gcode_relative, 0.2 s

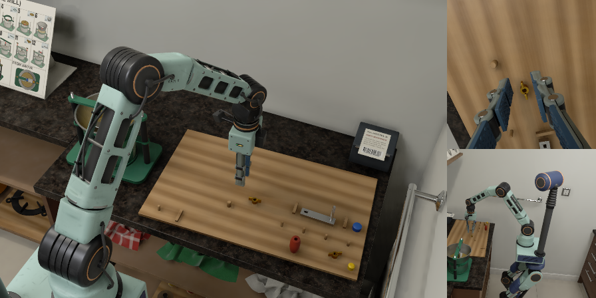R 515 -172 923, -1 -1 -100, 100 5 -1, 29. Base. Camera -432 -477 2013, 66 25 -71, 38 -92 2

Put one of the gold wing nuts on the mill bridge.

G91 G1 X0.1 Y-25.1 Z-18.3 A0.4 B-0.3 C0.0 S28.7
